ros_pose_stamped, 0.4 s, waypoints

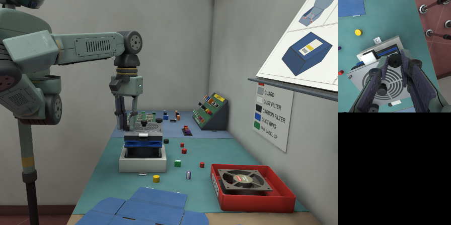R 517 -72 157, 0 0 -100, -92 40 0, 23. Base. Camera 592 -880 366, 7 98 -21, 100 -6 3
pose: {position: {x: 0.5169, y: -0.0721, z: 0.1574}, orientation: {x: -0.549, y: 0.836, z: 0.000, w: 0.001}}
gripper: {position: 0.0235}
base: {forward: 0.0000, left: 0.0000, turn_left: 0.000}

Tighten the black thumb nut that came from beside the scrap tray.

pose: {position: {x: 0.5155, y: -0.0724, z: 0.1574}, orientation: {x: -0.539, y: 0.842, z: 0.000, w: 0.002}}
gripper: {position: 0.0384}
